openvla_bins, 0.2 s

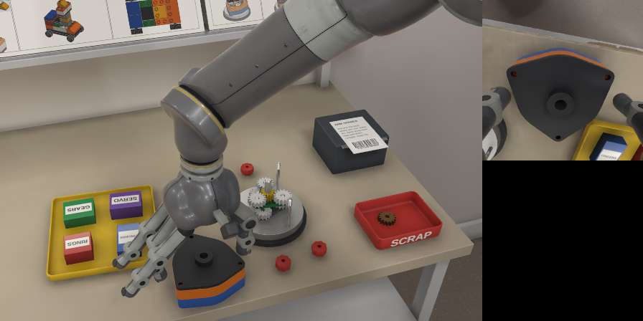R -62 154 868, -4 80 60, -91 22 -36, 119, tips 0 -72 176, 30 125 157, 0 70 178, -30 123 159. Base. Camera 1514, 0 -79 -61

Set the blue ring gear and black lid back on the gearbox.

128 144 140 128 128 128 200 128 128 128 128 128 128 128 128 128 128 128 128 128 128 128
